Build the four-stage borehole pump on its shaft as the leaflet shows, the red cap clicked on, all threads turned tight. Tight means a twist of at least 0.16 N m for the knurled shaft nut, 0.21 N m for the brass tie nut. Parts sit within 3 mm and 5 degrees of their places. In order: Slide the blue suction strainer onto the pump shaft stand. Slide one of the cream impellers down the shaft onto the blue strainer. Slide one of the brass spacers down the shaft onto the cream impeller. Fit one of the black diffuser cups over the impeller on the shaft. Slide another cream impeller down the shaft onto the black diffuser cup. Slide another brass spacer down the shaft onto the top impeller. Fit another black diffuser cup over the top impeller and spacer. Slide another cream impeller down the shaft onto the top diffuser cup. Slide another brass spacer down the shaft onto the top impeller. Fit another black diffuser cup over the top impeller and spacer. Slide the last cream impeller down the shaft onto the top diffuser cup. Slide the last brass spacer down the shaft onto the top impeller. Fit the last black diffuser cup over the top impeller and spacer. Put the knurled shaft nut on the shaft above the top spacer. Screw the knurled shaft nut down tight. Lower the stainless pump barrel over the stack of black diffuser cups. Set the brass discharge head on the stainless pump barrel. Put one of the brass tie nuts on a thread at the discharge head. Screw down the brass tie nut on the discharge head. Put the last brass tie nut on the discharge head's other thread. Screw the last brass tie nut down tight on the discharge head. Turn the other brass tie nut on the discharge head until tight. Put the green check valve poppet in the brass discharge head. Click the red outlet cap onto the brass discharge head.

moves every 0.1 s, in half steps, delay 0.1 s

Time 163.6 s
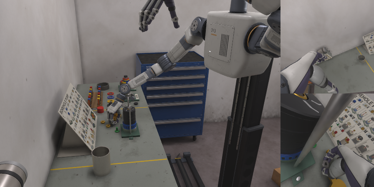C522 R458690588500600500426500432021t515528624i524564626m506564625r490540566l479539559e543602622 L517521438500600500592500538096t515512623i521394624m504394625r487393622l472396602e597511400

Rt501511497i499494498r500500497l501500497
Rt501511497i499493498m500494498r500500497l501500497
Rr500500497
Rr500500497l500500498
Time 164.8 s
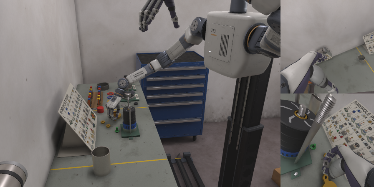C522 R458678588500600500444500417019t515529624i524564626m507564625r490541557l479541552e541595628 L517521438500600500592500538096t515512623i521394624m504394625r487393622l472396602e597511400

R501422498500436500500r500501499l500501499
R504424495501436498500
R510428491499436497500
R517434485499438497500r500501499
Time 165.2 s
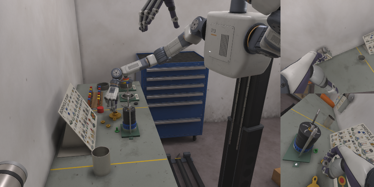C522 R459663587499600500484500401019t515529624i524564626m507564625r490542556l478542551e534589627 L517521438500600500592500538096t515512623i521394624m504394625r487393622l472396602e597511400

R523438481500436500500
R531444476501436498500
R535448473501438498500
R542452467501438498500
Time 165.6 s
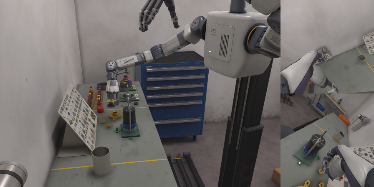C522 R464651583500600500528500404019t515529624i524564626m507564625r490543556l478542551e529585626 L517521438500600500592500538096t515512623i521394624m504394625r487393622l472396602e597511400

R546454463500438500500
R550458458501436498500e484486491
R552460457501436498500
R550466458501440498500
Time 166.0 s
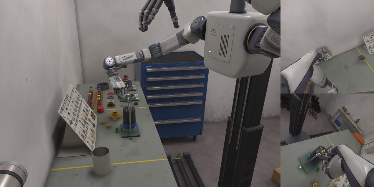C522 R473642576499600500566501425019t515529624i524564626m507563625r490543556l478542551e526583624 L517521438500600500592500538096t515512623i521394624m504394625r487393622l472396602e597511400

R546476461499446497500
R539496468498456499500
R525524480500470500500
R515542489500482500500
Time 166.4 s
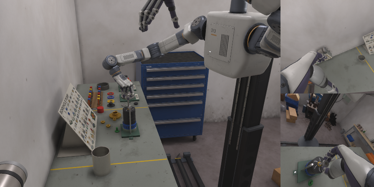C522 R482639569499600500588501453019t515529624i524564626m507563625r490543556l478542551e525584621 L517521438500600500592500538096t515512623i521394624m504394625r487393622l472396602e597511400

R506546496501494498500
R501534498
R500518500
hold
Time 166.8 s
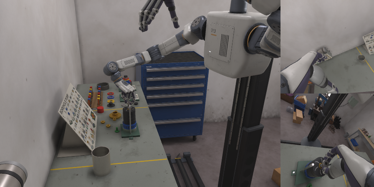C522 R483646567500600500590500457019t515529624i524564626m507563625r490543556l478542551e525587619 L517521438500600500592500538096t515512623i521394624m504394625r487393622l472396602e597511400

hold
hold
hold
hold
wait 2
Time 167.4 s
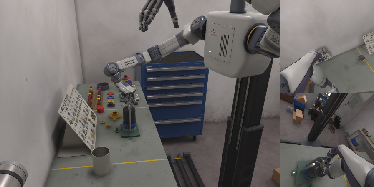C522 R483647568500600500590500457019t515529624i524564626m507563625r490543556l478542551e525587619 L517521438500600500592500538096t515512623i521394624m504394625r487393622l472396602e597511400

hold
R499504497
R500510496
R500514496
R499514497
R499514497
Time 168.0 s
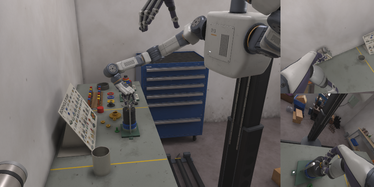C522 R483649567500600500590500457019t515529624i524564626m507563625r490543556l478542551e525587618 L517521438500600500592500538096t515512623i521394624m504394625r487393622l472396602e597511400

R500512500500504500500
R500508500500526500500
R500502500500552500500
R500502500499584502500
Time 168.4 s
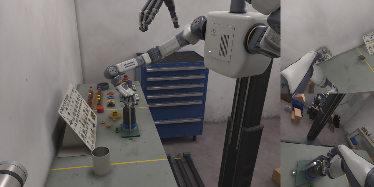C522 R483651567500600500585500447019t515529624i524564626m507563625r490543556l478542551e527588620 L517521438500600500592500538096t515512623i521394624m504394625r487393622l472396602e597511400

R499502502499606502500e561494577
R497500501499616502500
R497500501500618500500
R497502501499610502500
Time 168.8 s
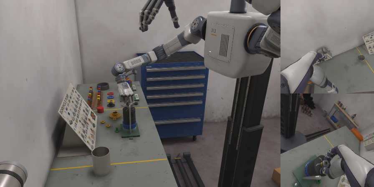C522 R483651567500600501529501404019t515529624i524563626m507563625r490543556l478542551e540586635 L518521438500600500592500538096t515512623i521394624m504394625r487393622l472396602e597511400

R497502501499604502500
R497502501499596502500e546482541
R498502499498594499500e558522517
R499502497498592499500e579572487
